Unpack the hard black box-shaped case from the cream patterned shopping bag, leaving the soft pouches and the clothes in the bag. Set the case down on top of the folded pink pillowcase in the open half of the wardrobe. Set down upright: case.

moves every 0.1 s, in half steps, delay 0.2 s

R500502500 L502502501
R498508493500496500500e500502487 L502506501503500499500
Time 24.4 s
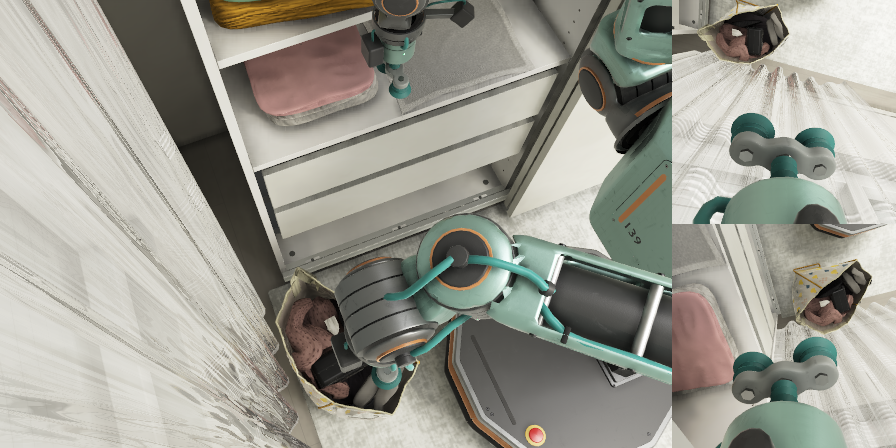C566 R519682392500600500535500406040e577581368 L509664286500600501536501407040e584598265

R495520483500492500500e487508470 L500512500508498496500
R491536467500484500500e475512463 L501522498513496492500
R486554450500476500500e463516466 L503532499521494488500
R483568441500470500500 L504540501529492485500
R483576439500466500500 L503544503531492484500
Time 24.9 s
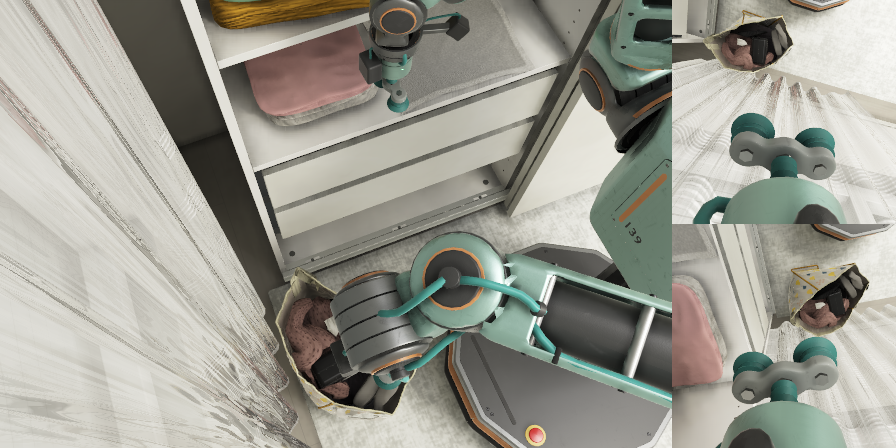C566 R517688387500600500544500410040e572583363 L510667286504600508538506408040e582600261

R482578443500464500500 L503544503531492484500
R481580447497464501500e445532481 L504544501531490484500
R480580448497464501500e445536483 L503544503533490484500
R481578451500464500500e447540475 L505546504533490486500
R482580449500462500500e451546466 L505546504533490486500
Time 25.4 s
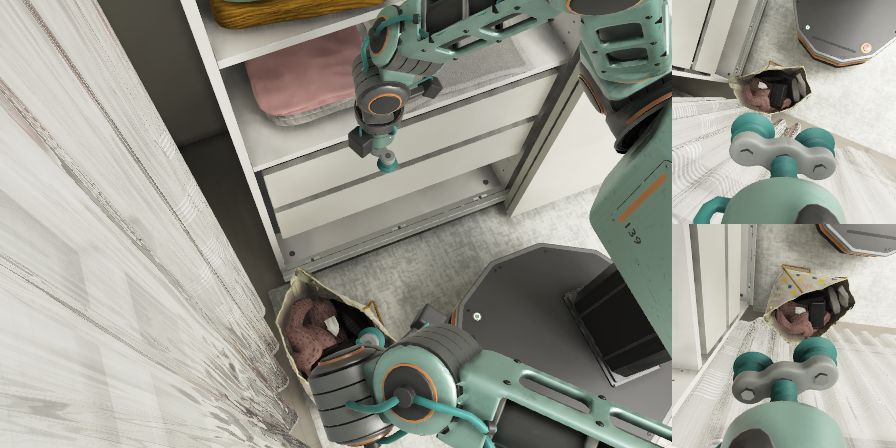C566 R512708371500600500570500429040e556592354 L511678286517591537549525416040e575611243

R482580449499462502500 L505544504534490487500
R480580448499464502500 L503544503534488487500
R481578451499464502500 L503544503533488486500
R481578451500464500500 L505544504533490486500
R481580451500464500500 L504544506534490487500
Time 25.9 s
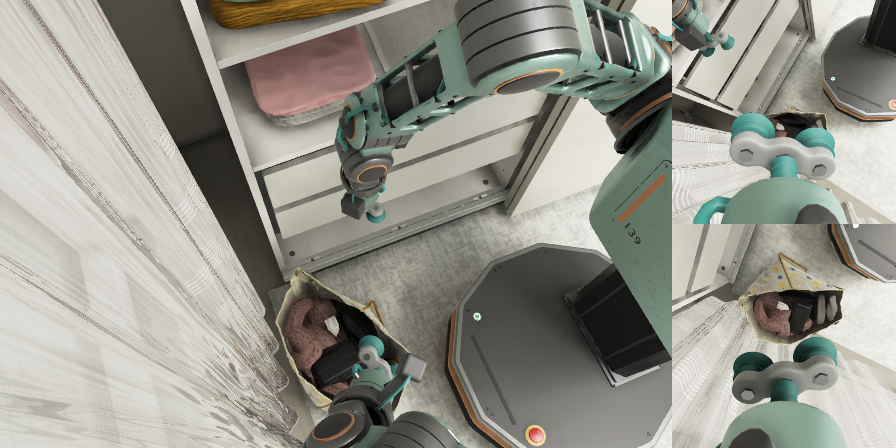C566 R507728359500600500589500454040e540607345 L511689287522575562559540430040e570630224

R482580449497462501500e466560475 L502546505534490487500
R481580451497462501500e464554494 L503546503533490486500
R481580451499464502500e468556495 L502544505533490486500
R481580451499464502500 L504544506533490486500
R479578450500464500500 L503544503533490486500
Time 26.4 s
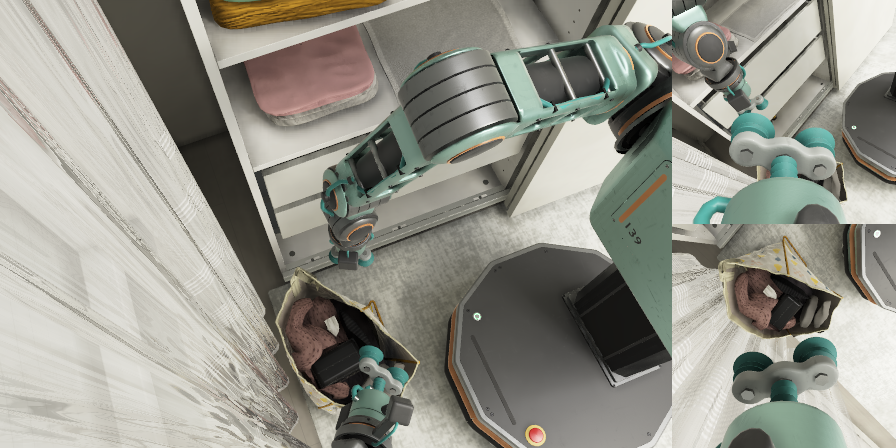C566 R501751344500600500600500492040e529625338 L512702288524546585573550453040e570654211

R482578449500464500500e479566486 L503544503534490487500
R482580449499464502500e482564491 L503544503535490485500
R479580452499464502500 L504542506533492484500
R481576453499464502500e493570485 L504542506531494484500
R484568456499468502500e494558494 L503540503529494485500
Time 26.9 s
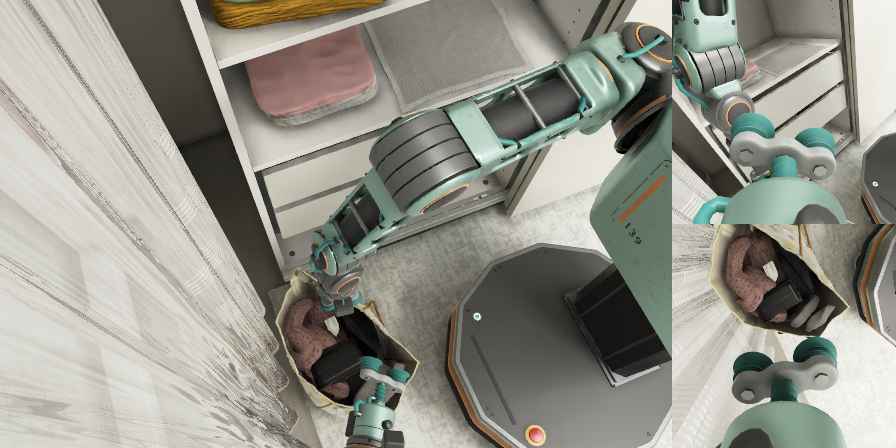C566 R496773330500600500597500526040e523645333 L513714289519515597583550476040e573679206

R489552466499476502500 L503532503524496487500
R492534480499484502500 L502522505516496491500
R495518490497490501500 L501512503508498494500
R499508496
R500504500500500500500
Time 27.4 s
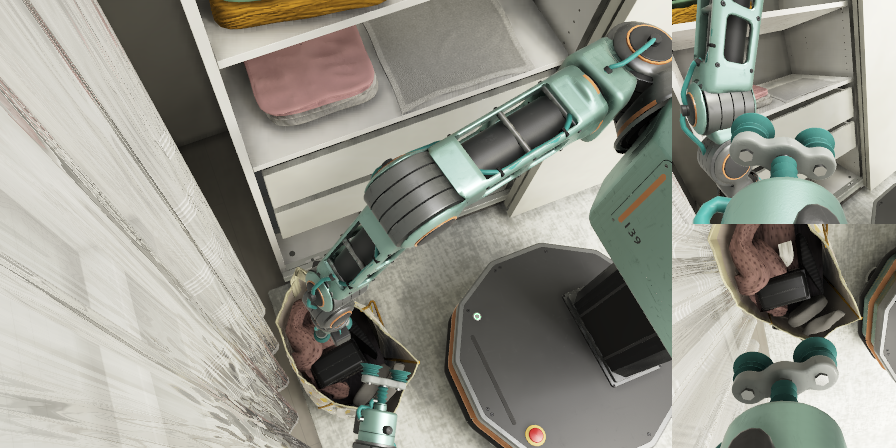C566 R492786321500600500588500547040e521662330 L514721290516493598589544489040e577698209

R500502500
hold
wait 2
R499504502 L499504502
hold
hold
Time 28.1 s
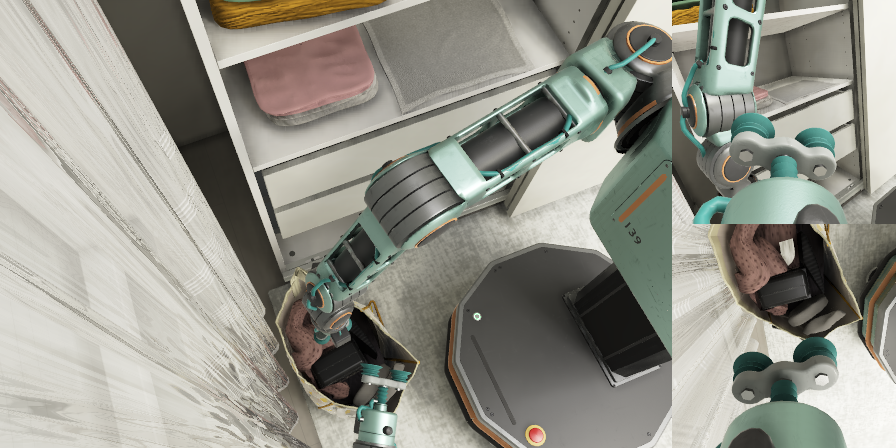C566 R492787321500600500588500548040e521663330 L514722290515491598590543490040e577699209

hold
R500506500 L500506500
R500516500e500504500 L500516500e501514498
R500530500e500518500 L500530500e501528496
R500542500e500530500 L500542500e501538496
R498552499e500540500 L498550499e501540498
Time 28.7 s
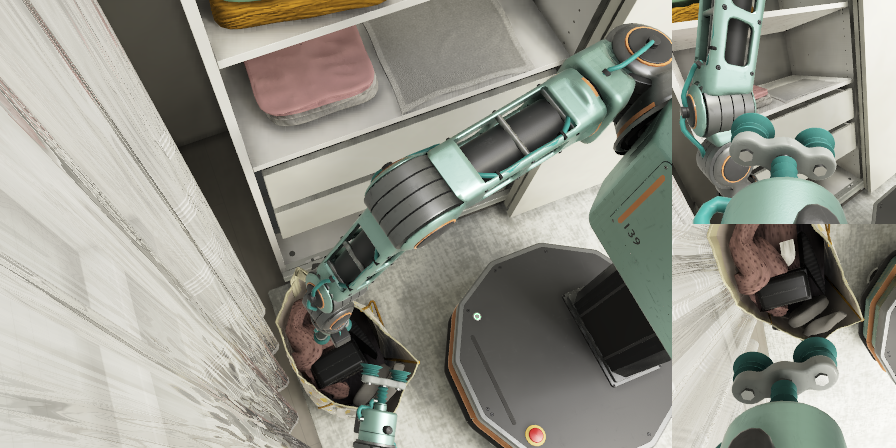C566 R492790321500600500588500548040e521665330 L514724290515491598590543490040e577700210

R500558500e500546500 L500558500e499544502
R500548500e500536500 L500548500e501540498
R500542500e500532500 L500544500e501540496
R500544500e501534498 L500546500e501540498
R500542500e501532498 L500542500e501538496
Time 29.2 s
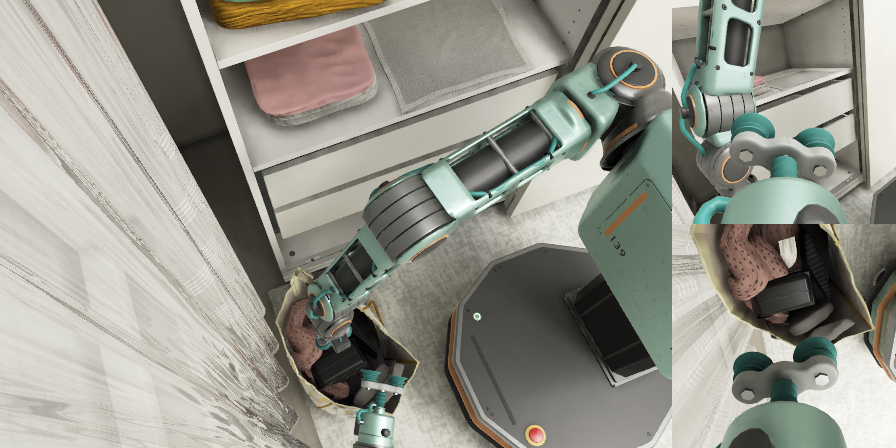C566 R492803321500600500588500548040e521678331 L514737290515491598590543490040e577712210

R500542500e501530498 L500540500e501538496
R500544500e500532500 L500542500e501538496
R500544500e500534500 L500544500e501540498
R500544500e500532500 L500544500e501538498
R500540500e501528498 L500540500e501536496
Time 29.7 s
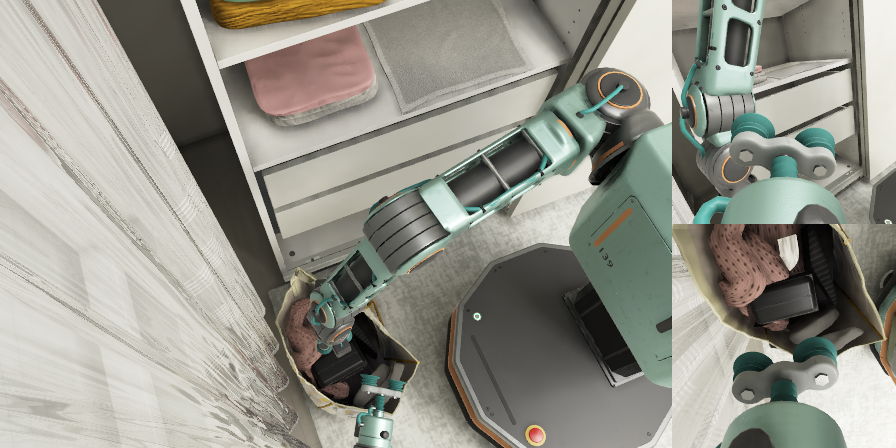C566 R492813321500600500588500548040e521689331 L514747290515491598590543490040e577724210

R500530500e503520499 L500530500e503534492
R500516500 L500518500e503520492
L500506500
hold
hold
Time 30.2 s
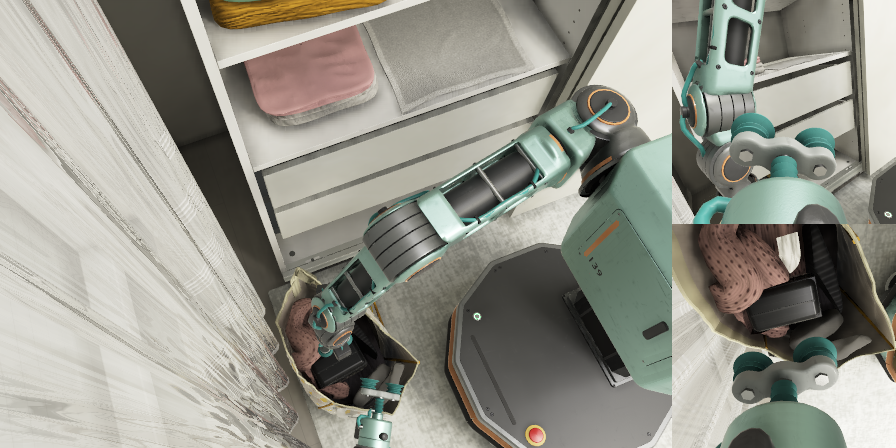C566 R492822321500600500588500548040e521698330 L514756290515491598590543490040e577734209

hold
R498506499
R499520497
R501542498
R501572496
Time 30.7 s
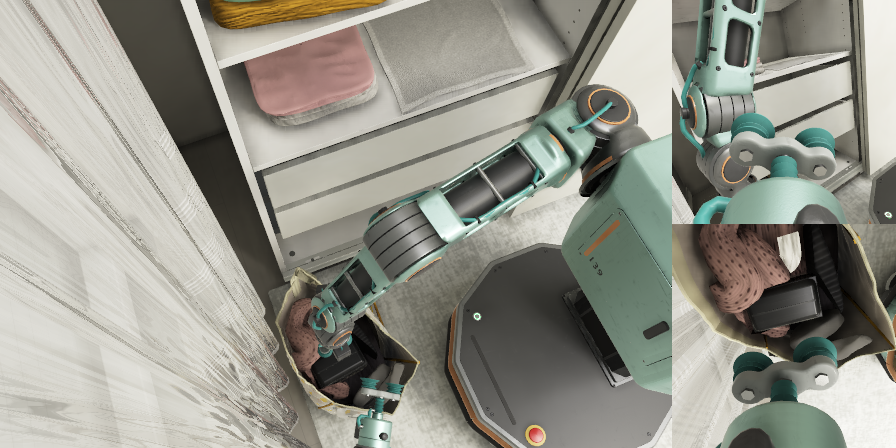C566 R492822321500600500588500548040e521698330 L514756290515491598590543490040e577733209

R498594493500500500460
R498606493
R500606494
R499600496
R499590497
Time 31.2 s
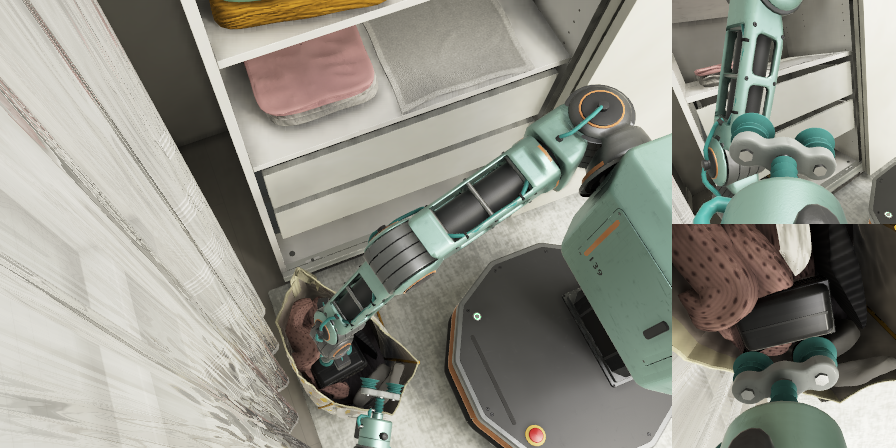C566 R492844319501600500587499549000e522718332 L514756290515491598590543490040e577733209

R498570499
R500550500
R500530500
R498518499
R498510499
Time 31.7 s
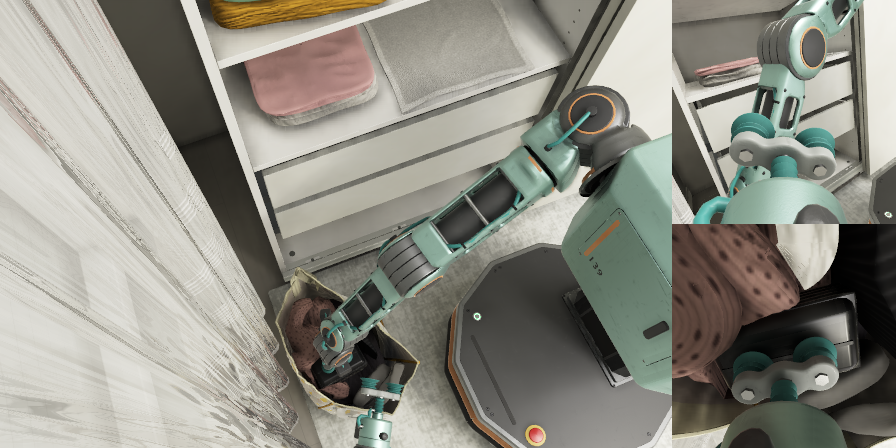C566 R492863319501600500587499549000e528743338 L514756290515491598590543490040e577733209

hold
hold
hold
hold
hold
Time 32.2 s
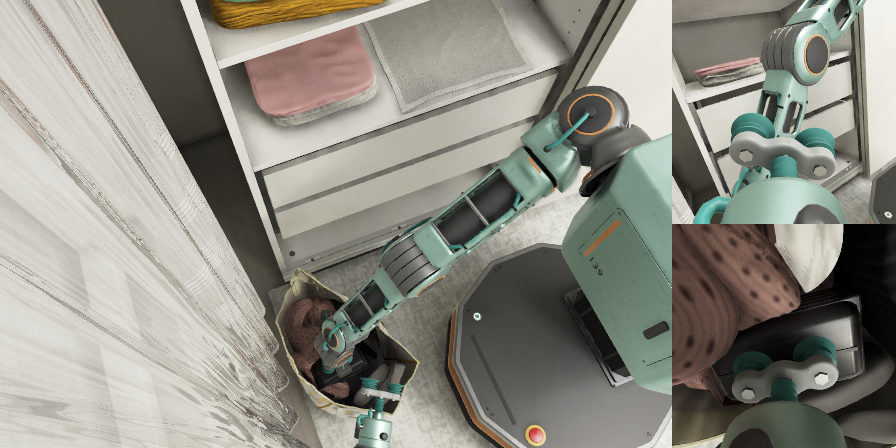C566 R492864319500600500587500549000e529746339 L514756290515491598590543490040e577733209

R496502499
R497502497
hold
hold
hold
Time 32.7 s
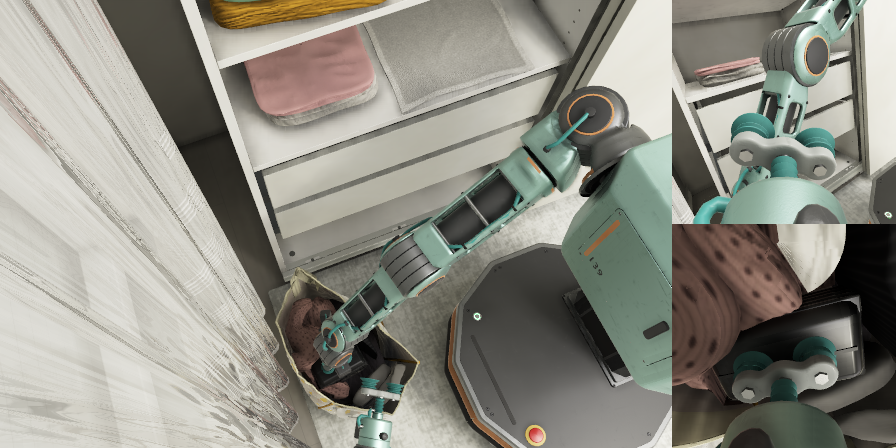C566 R492864319500600500587500549000e530746339 L514756290515491598590543490040e577733209

hold
R502502501
R508500503
R514498507
R519496511
R524498515
R526498516
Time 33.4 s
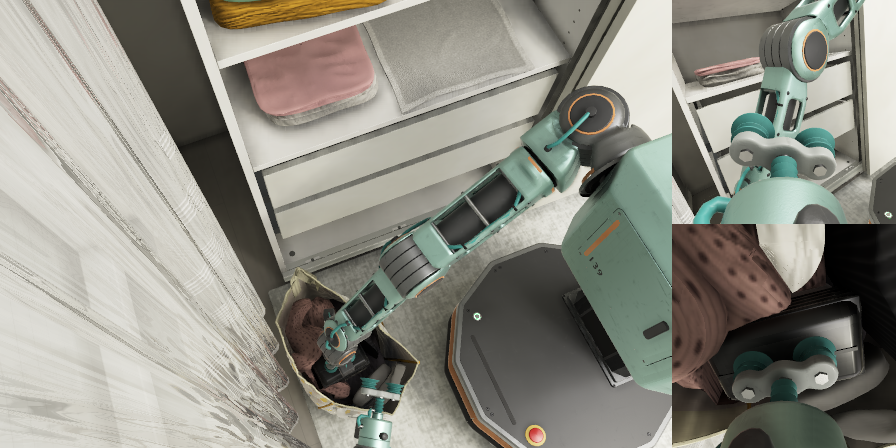C566 R494864320500600500587500549000e529744338 L514756290515491598590543490040e577733209

R523490512
R516478508
R509462505
R503448503
R500436500
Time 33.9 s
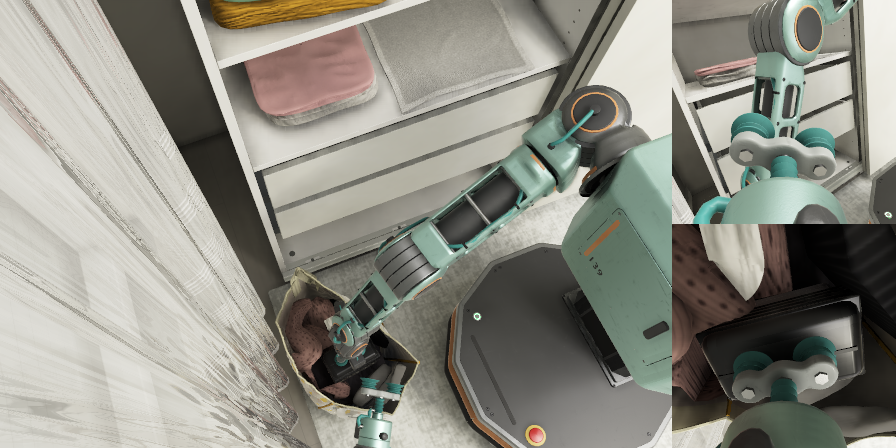C566 R500860323500600500587500549000e526736335 L514756290515491598590543490040e577733209

R500428500e482412485
R498422499e485406488
R498422499e492410487
R500438500e497424490
R500458500e493446502
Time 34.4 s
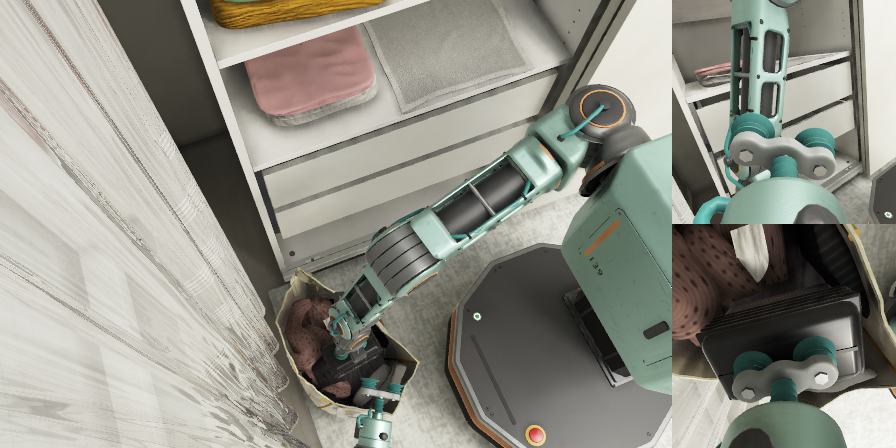C566 R500841323500600500587500548000e522716331 L514756290516491598590543490040e577733210

R498480499e494466506
hold
hold
R500500500
R500498500 L500504500502500501500
R500486500 L500508500505500498500
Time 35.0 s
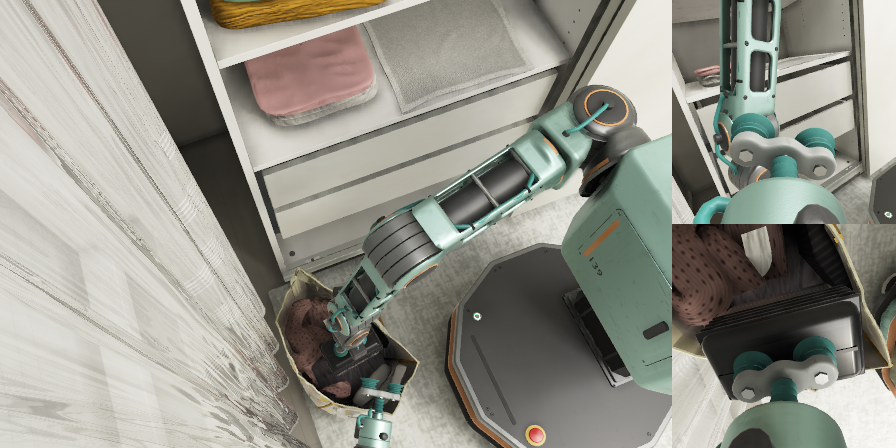C566 R500833323500600500587500548000e521706331 L514756290515491598590543490040e577733209

R500468500 L502514501510498495500
R503442499496500499500 L501524503518496491500
R505420498491504497500 L501534504524496485500
R507406498483508494500 L502538505529496483500
R511400498476510489500 L502540505531496484500
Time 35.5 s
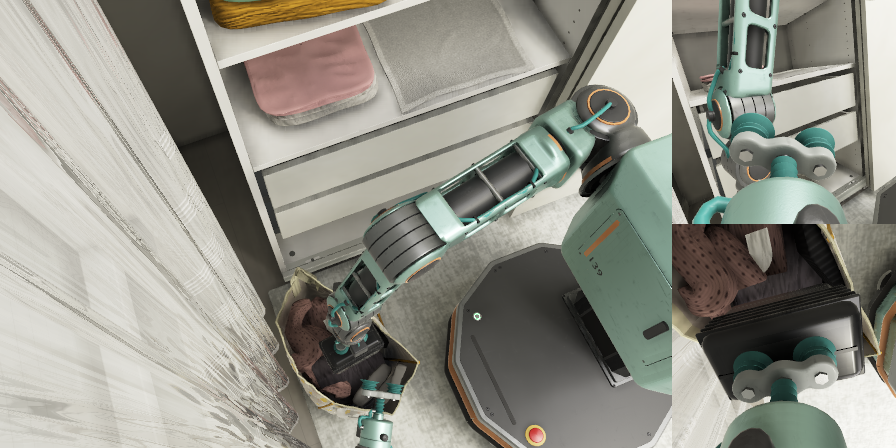C566 R501823323500600498588501548000e521699330 L514760290513480597592539496040e578739211

R514396496471512487500 L502542505531494484500
R514396496470512489500 L502542505531494484500
R516396497470512489500 L502542505531494484500
R517396495469512487500 L502542505532494482500
R515396495469512487500 L502542505532494482500
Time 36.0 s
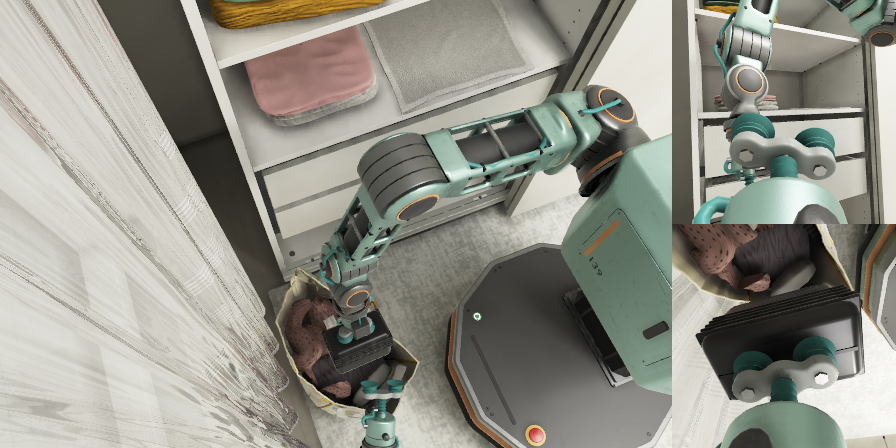C566 R504796322507596474592504538000e519673344 L515770291503452588597523509040e584757223

R514396496469512487500 L502542505531496484460
R516398497468514489500 L502534507526496486500
R516400497470514489500 L500522513522496486500
R514408496472510488500 L496498522516496491500
R512422496476508489500 L493478531510498497500
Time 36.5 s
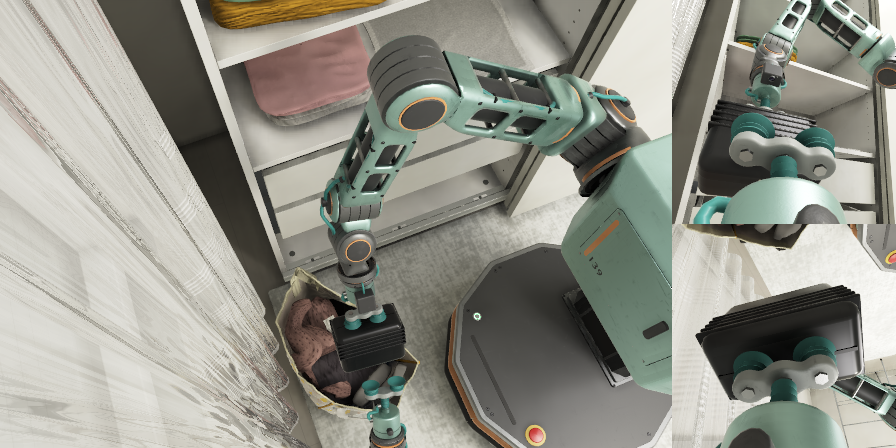C566 R508768321511584447597503525000e522654366 L516780293490431571598504517000e588770239

R508448496483506494500 L493464538
R503472499491504497500 L492460540501500498500
R503490499 L493466531
L496476524
L497486514
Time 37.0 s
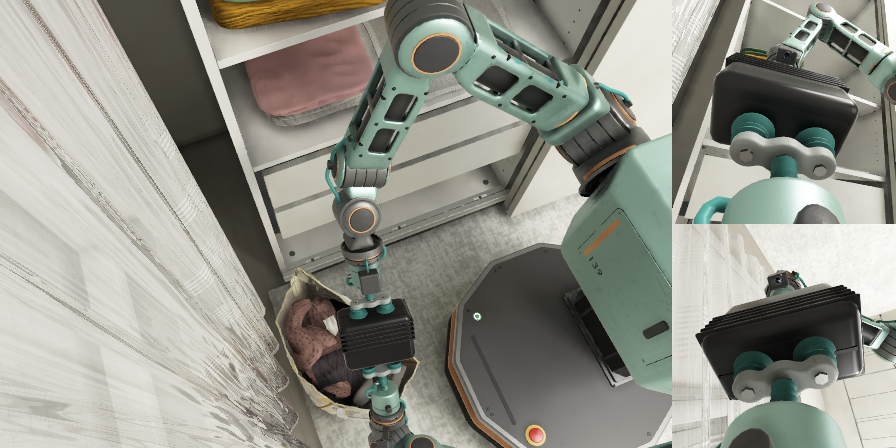C566 R510752321513574433598500519000e527646380 L514772302487427567598500519000e590773243

L499492510
L499494508
hold
hold
R499508496499500502530
hold
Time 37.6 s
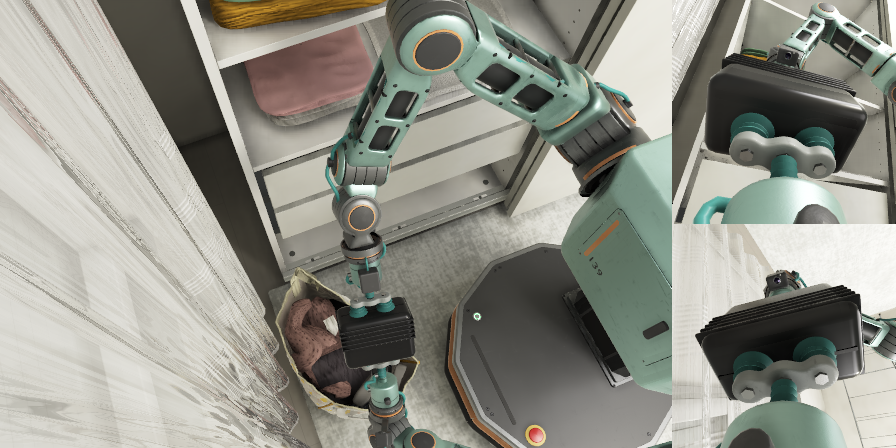C566 R510751321513574434598500519000e527645381 L514770304487427567598500519000e591774244

hold
hold
hold
hold
R502502501
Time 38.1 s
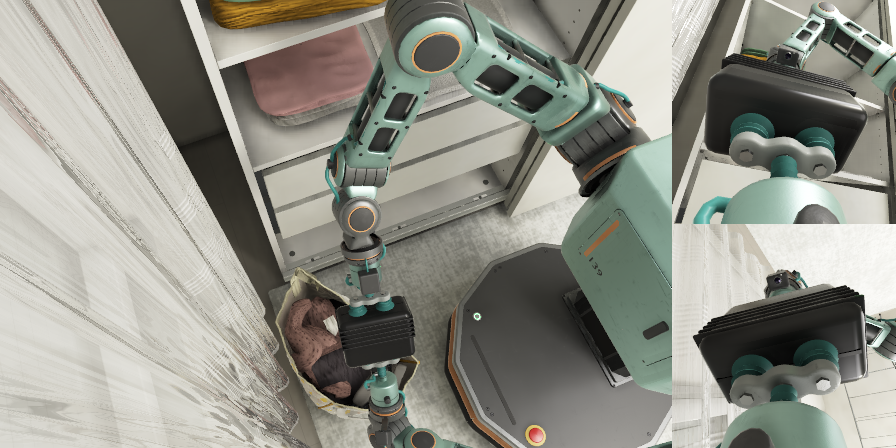C566 R510752321513573433598500519040e527645380 L514770305487427567598500519000e591774244

R501498504502500501500 L499500502
R497492509506500500500 L498502499
R495482513512500502500 L499502496494500500500
R497474514520500505500 L501502492486500497500
R500470506528500506500 L503496491478500496500
R502472501532500505500 L503490491470500496500
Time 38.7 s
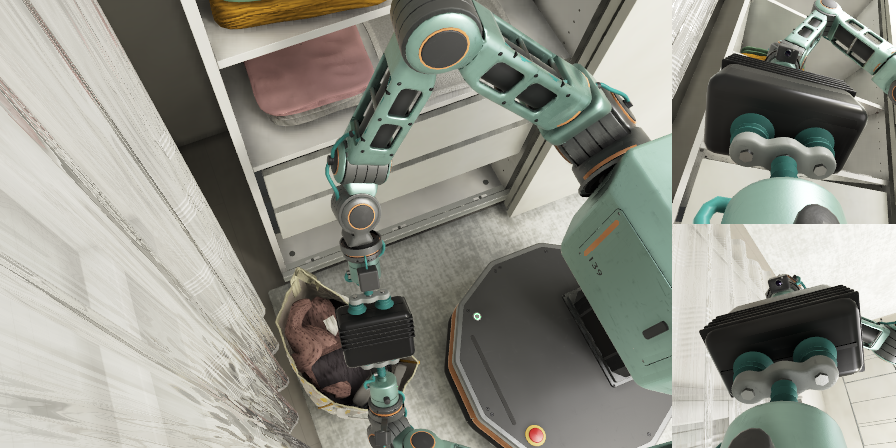C566 R510750323512577437598500519040e530642380 L514770305487428568598500519000e590773243

R503476492536500506500 L501488490466500494500
R503482486537500509500 L503488491467500492500
R506490477537500509500 L503484492466500494500
R507494473536500506500 L502486494466500494500
R508498467536500506500e550494424 L500486494466500494500
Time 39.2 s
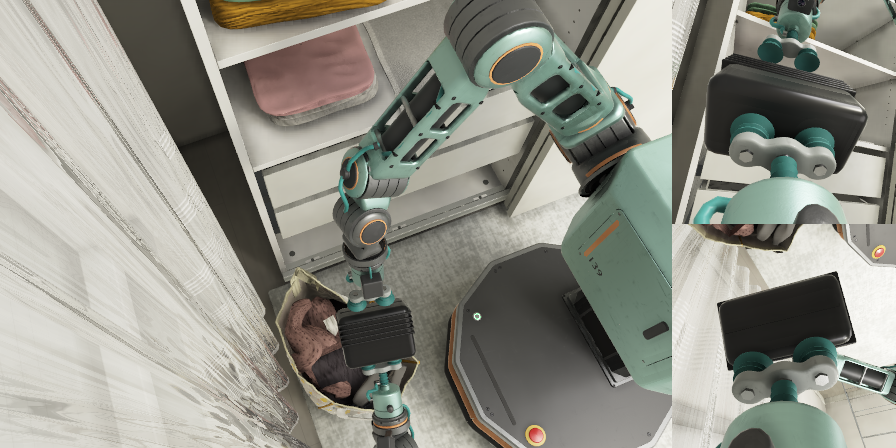C566 R510742322507592462598500519040e545630363 L514767302484450585598500519000e593769227

R509502463536500506500e540502434 L501486496466500494500
R508502458533500508500e533506444 L501486496470500494500
R508500458530500506500e526510452 L501488498474500495500
R508500467521500505500e519508464 L501492498480500497500
R506502477514500503500e512506477 L500494500486500497500
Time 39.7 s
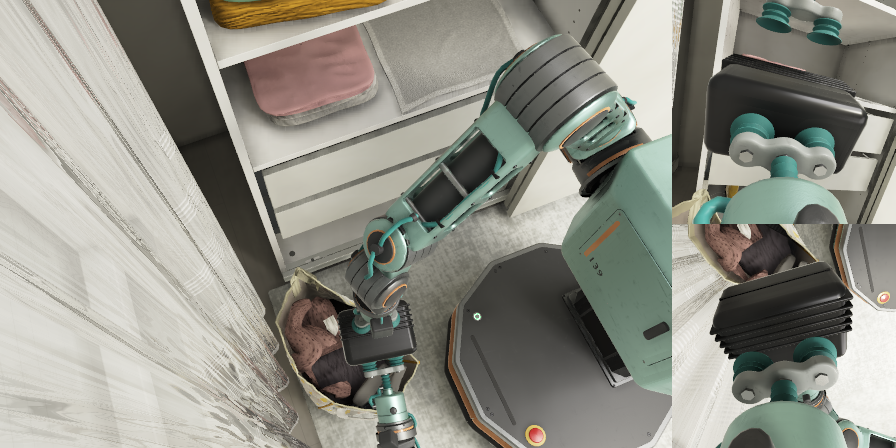C566 R512741313502600492598500519040e556630343 L514763301482478596598500519000e593759214

R503502491508500503500e507502492
R501502498e506498500
hold
hold
hold
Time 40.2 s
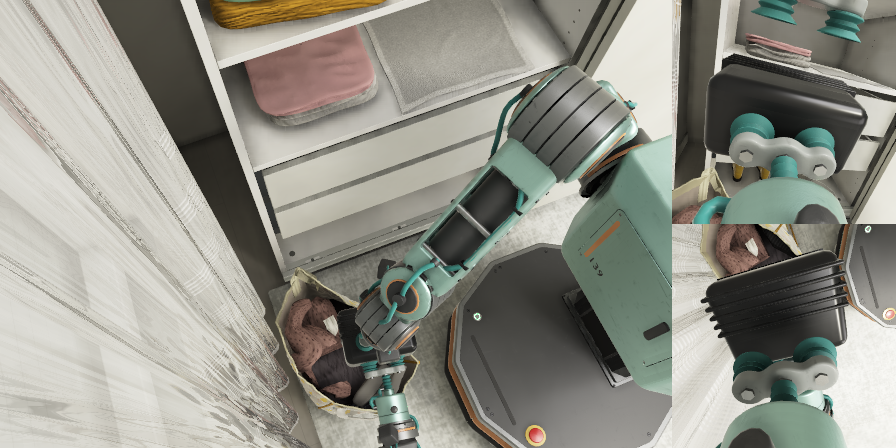C566 R513741306498600508598501518040e558633337 L515762300481492598598500519000e592755211

hold
R501500503
R502500505
hold
hold
hold
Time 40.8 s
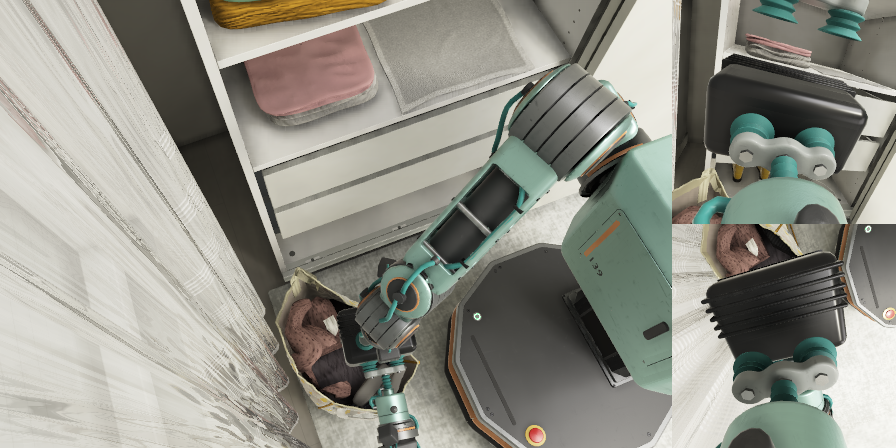C566 R513740307498600507598501518040e559632337 L514762300481492598598500519000e592755211

R500512500501500498460
R500522500e483506505
R500534500e473510510
R497542501e467514509
R499540502e467514509
R499532502e479510505
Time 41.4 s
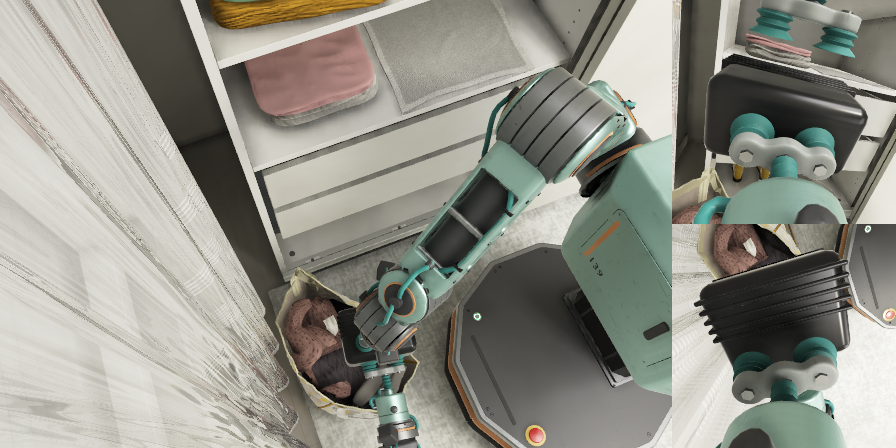C566 R513745306499600508598500518000e555634338 L514762300481492598598500519000e592755211

R499522502e491506501
R499514502
hold
hold
R495510513497500501500
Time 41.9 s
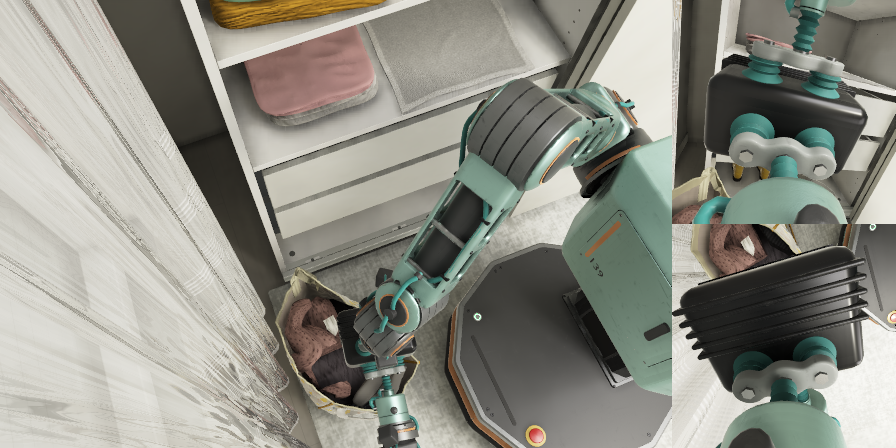C566 R513751306499600508598500519000e548638338 L515762299481492598598500519000e592755211

hold
hold
L492504523498500499530
hold
hold
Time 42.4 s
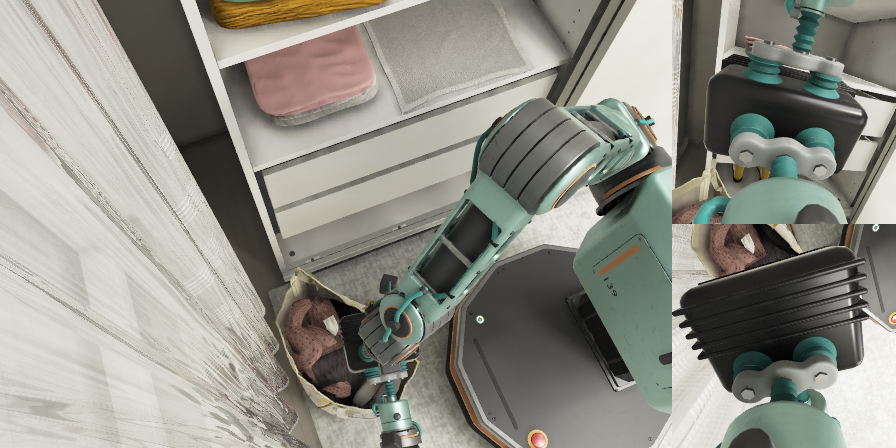C566 R514751304498600509598501519000e546638342 L516761298481491598598500519000e589755214

hold
R497500497
L506498477
hold
R517492464 L515502457
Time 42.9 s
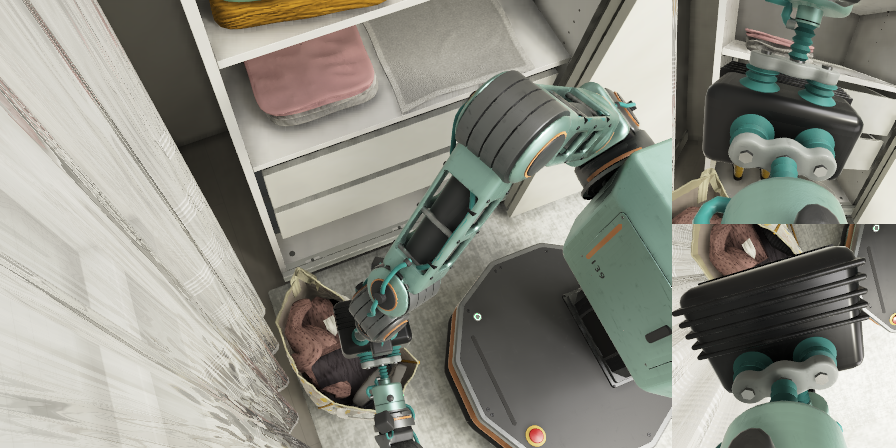C566 R511754313500600505598500518000e546639341 L513763306481495598598500519040e590755213

R503496499 L507502475
R488496540501500498500 L500502489
R484496564503500499500 L500508487496502499500
R485486571512500502500 L502508475
R491472567523500506500e531474507 L508502460
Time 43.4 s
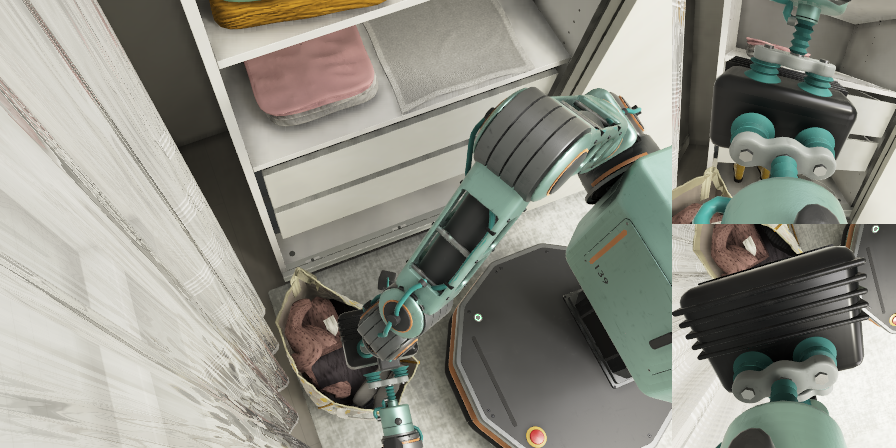C566 R513751308498600509598500519000e548638339 L516762295481491598598500519040e593755209

R494460564531498509500e530474511 L510502459
R490456581535498510500e529474513 L504504482
R484458598535498510500e525478513 L497502501
R484460600535498508500e523482508
R486458595535498508500e520486505 L499502502
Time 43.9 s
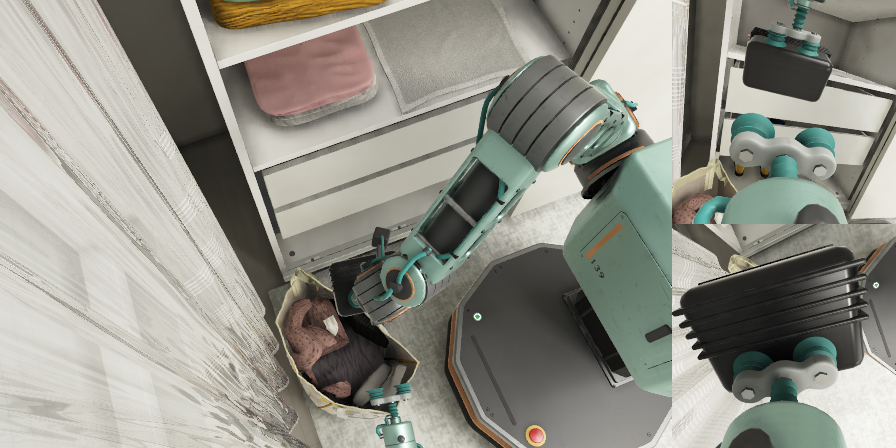C566 R510744328492595529598502520000e553632342 L517762289481492598598500519040e596753205

R487456591537496509500e515490505
R487458591536496511500e513494500
R485458596536498511500e509496499
R484460600537498509500e505498498
R483464602535498508500e500502500
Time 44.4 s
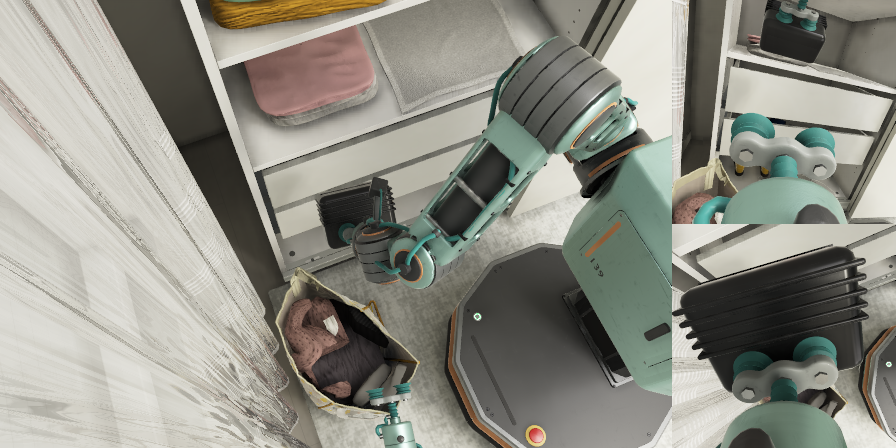C566 R506732354484581557597503523000e556630344 L517762288481492598598500519040e596753205

R480470605535498510500e495504496
R476478608535498510500e498510480
R473492607535498508500e496522463
R470504604535498508500e490534452
R466514602535498510500
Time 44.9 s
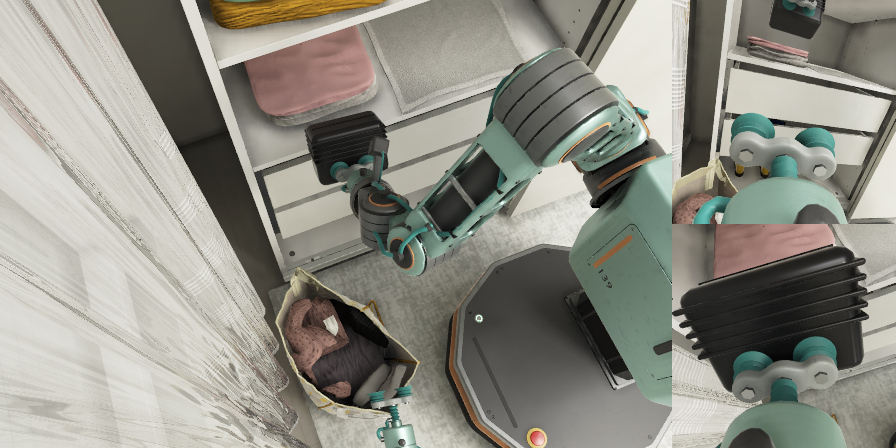C566 R503720377477556580596503526000e550632347 L517762287481491598598500519040e594753207

R463520599535498510500
R463522593535498508500
R465520587533496508500
R468518580531496509500
R469518576529498508500
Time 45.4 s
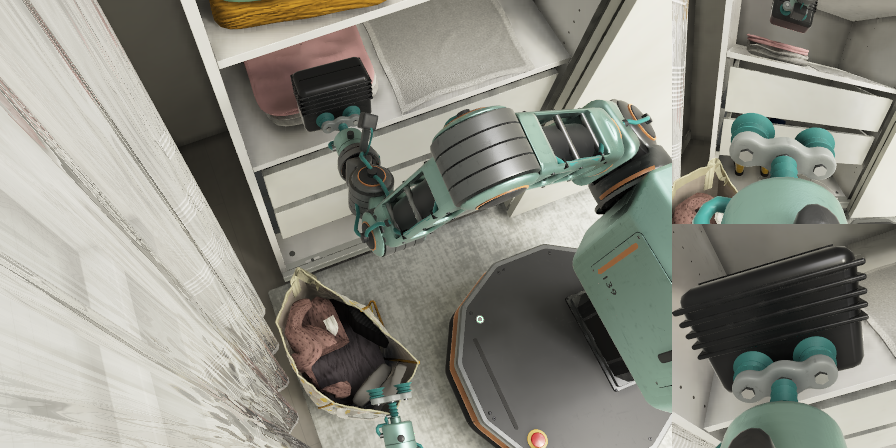C566 R496722402473525593596501528000e533649344 L517762289481492598598500519040e592753208

R470520568523498506500e495546460
R473520558515498505500
R479518548509498503500
R485510535
R494502517
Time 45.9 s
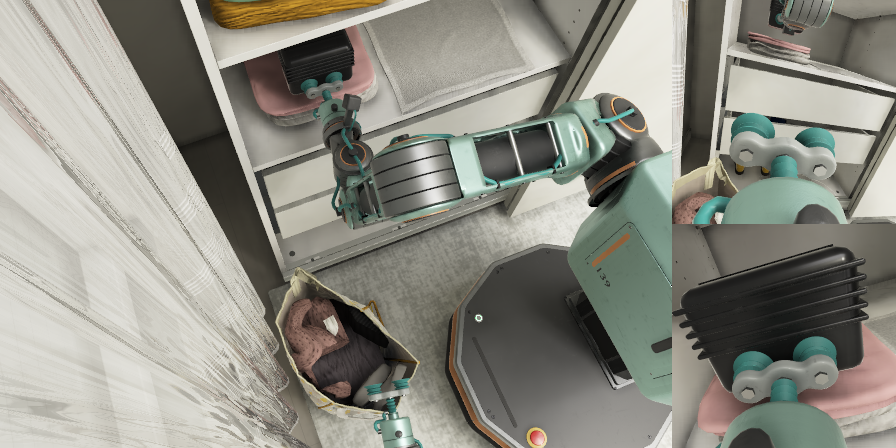C566 R489728425470502595595500530000e520670346 L516763291481493598598500519040e594753207

R499494502
R503488492
hold
hold
hold
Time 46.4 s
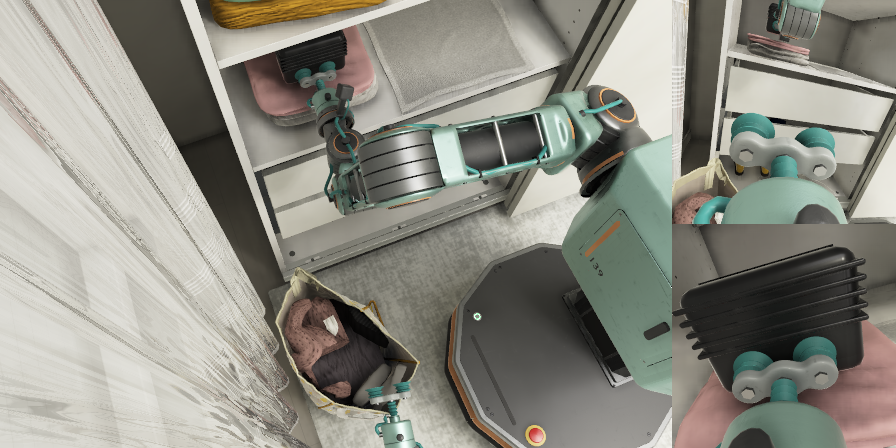C566 R486730431469500595595500531000e518672347 L517762289481492598598500519040e596753205

hold
hold
L498502506
R501504504 L499502504
R501504503 L499502502
